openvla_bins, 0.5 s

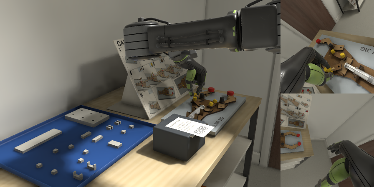R 532 -261 1018, 0 94 33, -29 -32 90, 96, tips 15 -12 123, 21 106 124, 4 106 125, -13 107 122, -28 104 102. L 196 -4 1131, -1 94 33, -88 15 -45, 2, tips 15 -35 124, 16 -59 125, 6 -44 63, -10 -42 56, -22 -42 51. Base. Camera 450, 0 -94 -33

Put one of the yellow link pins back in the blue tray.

127 128 127 128 128 128 255 128 128 128 128 128 128 128 128 128 128 128 128 128 128 128 81 141 86 130 76 110 0 128 128 128 128 128 128 128 128 128 128 128 128 128 128 128 128 128 128
